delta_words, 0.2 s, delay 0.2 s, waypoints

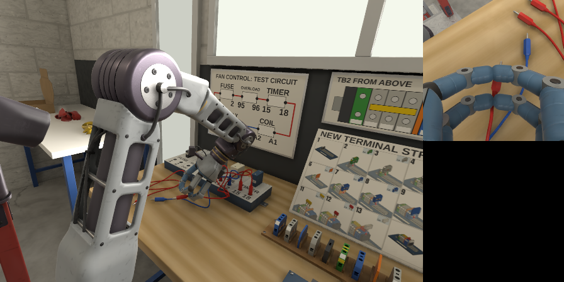R -68 379 596, -64 76 -13, -21 0 98, 0, tips 18 -6 131, 18 5 133, -18 6 130, -18 -8 132. Base. Camera 1246, 2 32 95, 100 -5 0

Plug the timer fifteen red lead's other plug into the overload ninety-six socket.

R left 5 down 27 near 17 tipnear 1 ccw 1 tipleft 6 open 1t500506496i500492495m500495497r500507495
